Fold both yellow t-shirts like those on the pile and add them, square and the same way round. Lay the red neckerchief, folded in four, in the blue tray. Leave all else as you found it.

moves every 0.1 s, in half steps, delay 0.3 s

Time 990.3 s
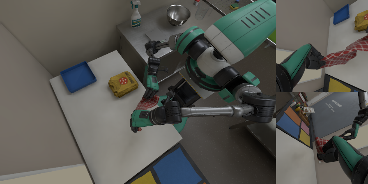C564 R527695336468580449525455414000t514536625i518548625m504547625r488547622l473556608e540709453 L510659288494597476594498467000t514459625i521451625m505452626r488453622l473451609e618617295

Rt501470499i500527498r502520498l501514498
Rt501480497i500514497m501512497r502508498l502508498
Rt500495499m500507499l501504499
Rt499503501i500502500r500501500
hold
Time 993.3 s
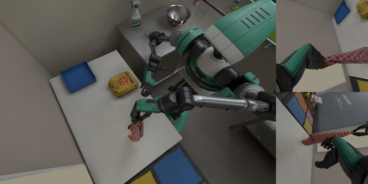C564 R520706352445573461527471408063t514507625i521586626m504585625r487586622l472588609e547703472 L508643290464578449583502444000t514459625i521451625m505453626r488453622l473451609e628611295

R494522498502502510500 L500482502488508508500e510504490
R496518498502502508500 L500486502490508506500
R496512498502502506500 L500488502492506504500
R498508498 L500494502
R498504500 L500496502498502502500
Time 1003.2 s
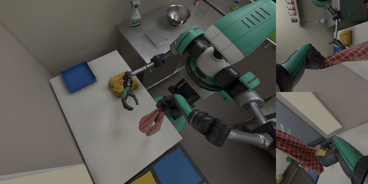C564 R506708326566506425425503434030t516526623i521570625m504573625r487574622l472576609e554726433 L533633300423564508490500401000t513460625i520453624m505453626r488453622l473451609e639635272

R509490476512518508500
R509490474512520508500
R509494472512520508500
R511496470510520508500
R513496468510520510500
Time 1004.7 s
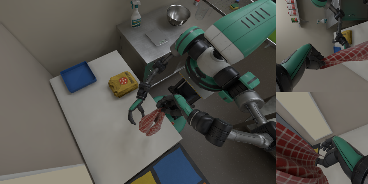C564 R514709299532534411406502467037t515520624i521573625m504573626r487574622l472576609e555727420 L533634300423564508490500401000t513460625i520453624m505453626r488453622l473451609e639635272

R500502498
hold
hold
R502498500t500503500i500498500m500497500r500497500l500498500
R502498498t500505500i500496500m500494500r500495500l500496500
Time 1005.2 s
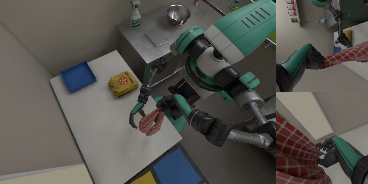C564 R515710296531534411406502467037t515520624i521573625m504573626r487574622l472576609e554726420 L533633300423564508490500401000t513460625i520453624m505453626r488453622l473451609e639635272

R502496496r500495500l500496500
R502496496t500504500i500496500m500494499r500494500l500495500
Rt500504500i500496500m500494499r500494500l500495500
Ri500496500m500495500r500494500l500495500
R500500500t500504500i500496500m500496500r500494500l501494500
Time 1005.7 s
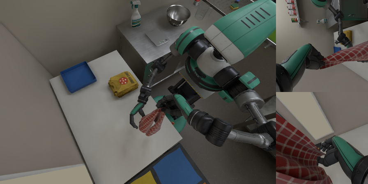C564 R515710295531534411406502467027t515525624i521568625m504566625r487567622l472571609e554726419 L533633300423564508490500401000t513460625i520453624m505453626r488453622l473451609e639635272

Rt500504500i500496500m500496500r500494500l501494500
Rt500504500i500496500m500495500r500494500l500494500
Rt500504500i500496500m500496500r500494500l500494500
Rt500504500i500496500m500495500r500494500l500494500
Rt500504500i500496500m500495500r500494500l500494500
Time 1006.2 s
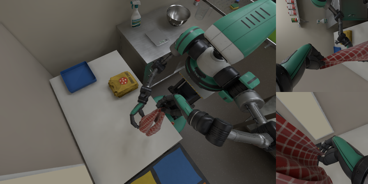C564 R515710295531534411406502467014t515531624i521562625m504558625r487558622l473562609e554726419 L533633300423564508490500401000t513460625i520453624m505453626r488453622l473451609e639635272

Rt500504500i500495500m500495500r500494500l500494500
Rt500504500i500495500m500495500r500495499l500494500
Rt500505500i500495500m500495500l500495500
Rt500505500i500495500m500496500
Rt500505500i500495499
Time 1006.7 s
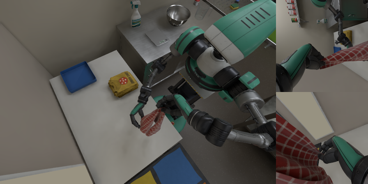C564 R515710295531534411406502467000t515537624i521555625m504551625r487548622l472552610e554726419 L533633300423564508490500401000t513460625i520453624m505453626r488453622l473451609e639635272

Rt500507499i500494498
Rt500506499i500496499
Rt500510496i500494498m500496498
Rt501518493i499490496m501493497
Rt502524490i499487495m501492496
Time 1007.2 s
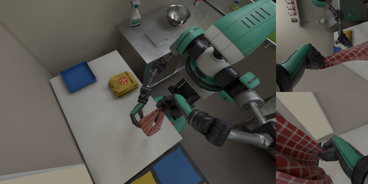C564 R515710295531534411406502467000t516539626i521552626m504549626r487547621l472549610e554726419 L533633300423564508490500401000t513460625i520453624m505453626r488453622l473451609e639635272

Rt502523491
hold
hold
hold
hold
R498498500502500500500 L500498502
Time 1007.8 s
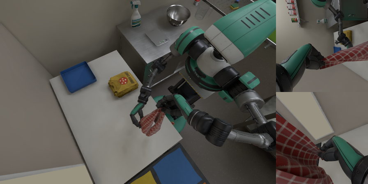C564 R515710295531534411406502467000t517541625i523550626m504547626r487547621l472549610e554726419 L533633300423564508490500401000t513460625i520453624m505453626r488453622l473451609e639635272

R496494502502498502500 L502498504
R492490504504498502500 L504498506
R488488504508498504500 L506496508500498500500
R484484507512496506500 L508496514500498502500
R480480509514494506500 L509496516500498502500
R474474511516494507500 L511496520500498502500
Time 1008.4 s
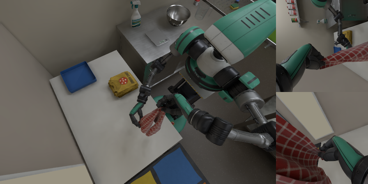C564 R514708296532538413406502466000t517541625i523550626m504547626r487547621l472549610e551724419 L533633301423564507490500400000t513460625i520453624m505453626r488453622l473451609e640635272

R470470511518494507500 L513494522500498502500
R468468511522492509500i496487495 L515496524500496502500
R466466511524490511500 L515498526500496504500
R462466513526490511500t501522491 L513498526500496504500
R462466515526488511500 L513498526500496504500e520492501
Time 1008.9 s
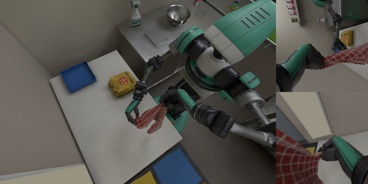C564 R507702298534553422408501460000t516542625i522551626m504547626r487547621l472549610e541715418 L536632306422562505493500400000t513460625i520453624m505453626r488453622l473451609e644635271

R464466515526486513500 L513500526500496502500
R464468515525484515500 L513502526500496502500
R464468513523484515500 L511508524500496502500
R464470513521482515500 L511512524500496504500
R466472513521482515500 L509516524
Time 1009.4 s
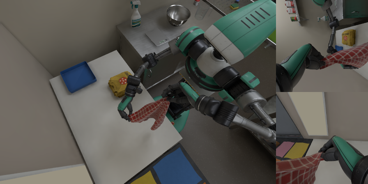C564 R499696302536571439413501451000t515542625i519551626m504546625r487547621l472549610e533703414 L539632312420560502497499400000t513460625i520453625m505453626r488453622l473451609e648634271

R468474513523482515500 L509520522500496502500
R470474511523482515500 L507522522500496502500
R472476511521480515500 L505522520500496504500
R472480513519480517500 L503522518
R472482513517480517500 L503524518500496502500
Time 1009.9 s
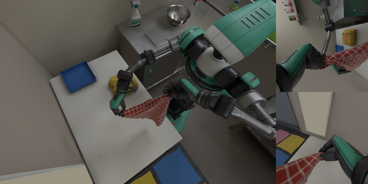C564 R489689306533587463424501435000t515542625i519551626m504546625r487547621l472549610e527686408 L541637318419558499501499400000t513460625i520453625m505453626r488453622l473451609e653635270

R474484511515480520500 L501524518500496502500
R476486511513478520500 L501524518500496504500
R476486513513478520500 L501526516
R476486513513478520500 L501528516500498502500
R478488511513476520500 L499532516500496502500
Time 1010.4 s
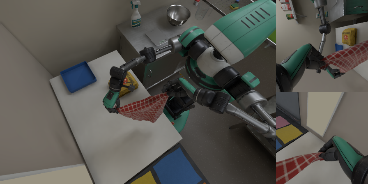C564 R482685310523596482438500422000t515542625i519551626m504546625r487547621l472549610e526674403 L541643323417556496505499400000t513460625i520453625m505453626r488453622l473451609e654636270

R478490511513476520500 L499532516500496502500
R478490511513478520500 L496532514500496504500
R480492513513478520500 L496532514
R480494513511478520500 L496534514500498502500
R480494513509478520500 L495534516500496502500
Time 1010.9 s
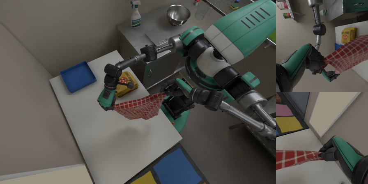C564 R475682313508600496456500410000t515542625i519551626m504546625r487547621l472549610e527666400 L541652327416554493508500400000t513460625i520453625m505453626r488453622l473451609e655637270

R482494513507476522500 L493534516500496502500
R482496515505476522500 L492536514500496502500
R483496517503478522500 L492538512500496504500
R483498517503478522500 L492538514e490482508
R484498515503478522500 L490538514500498502500e488476510
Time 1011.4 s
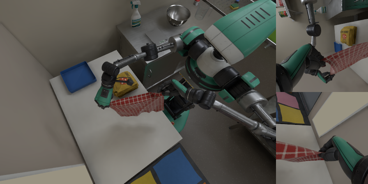C564 R470681317489599502477500403000t515541625i519551626m504546625r487547621l472549610e527663400 L539661330416553491511500401000t513460625i520453625m505453626r488453622l473451609e653636270

R484498515503480520500 L490536512500496502500e484474515
R486500512503482518500 L490534510500496502500
R486498510503482518500 L492532510
R490500508502486514500 L492528508500498502500
R492500508502488512500 L494522506
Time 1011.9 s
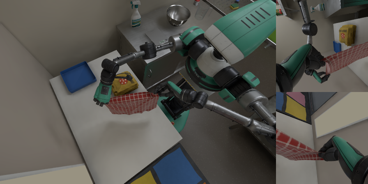C564 R464681320470595500495499400000t515541625i519551626m504546625r487547621l472549610e525666404 L536671333415551488514500401000t513460625i520453625m505453626r488453622l473451609e650630273

R494500508502490510500 L496516506
R494500506502492508500 L496514504
L498510502500498500500
R498500502500498502500 L500506500
hold
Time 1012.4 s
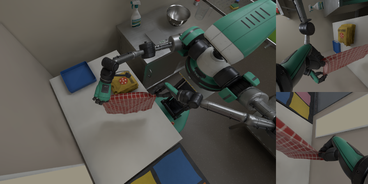C564 R462680322460592498506501400000t515541625i519551626m504546625r487547621l472549610e524668407 L534677335414550488515500401000t513460625i520452625m505453626r488453622l473451609e646623278

hold
R500498500
hold
hold
hold
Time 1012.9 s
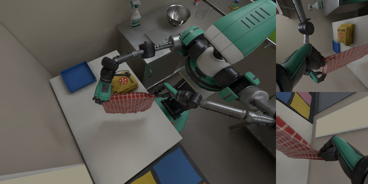C564 R461681322460591498507501400000t515541625i519551626m504546625r487547621l472549610e524668407 L534678335414550487515501401000t513460625i520452625m505453626r488453622l473451609e646620280

hold
hold
hold
hold
hold
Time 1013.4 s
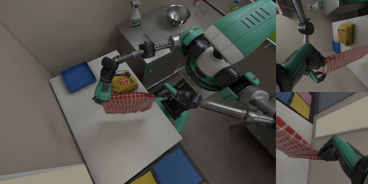C564 R461680322460591498507501400000t515541625i519551626m504546625r487547621l472549610e524668407 L534678335414550487515500401000t513460625i520452625m505453626r488453622l473451609e646620280

hold
hold
hold
hold
hold
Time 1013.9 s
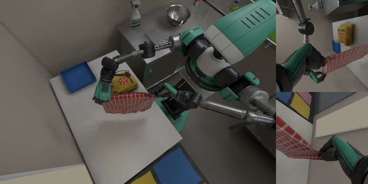C564 R461680322460591498507501400000t515541625i519551626m504546625r487547621l472549610e524668407 L534678335414550487515500401000t513460625i520452625m505453626r488453622l473451609e646620280

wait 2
B500500501
B497501508
B491502521
B485503537
R510494500500498502500 B479504551
B475506561
B472506568
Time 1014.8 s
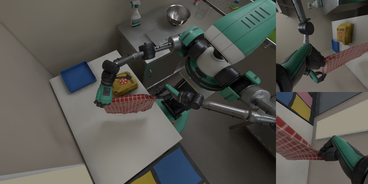C564 R465681316460592496511501401000t515541625i519551626m504546625r487547621l472549610e525668405 L537678332415550483519500402000t513460625i520452625m505453626r488453622l473451609e650620281

B471506572
B471506571
Lm500507496 B473505565
B477504556
B483504543
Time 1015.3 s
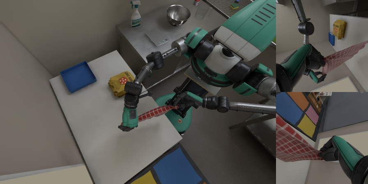C564 R501680286462591486535501406000t515541625i519550625m504547625r487547621l472549610e536668387 L567678318421550464542501409000t513460625i521452625m505452626r488453622l473451609e685620294

B489503527
R492504496 B495501512
hold
hold
hold
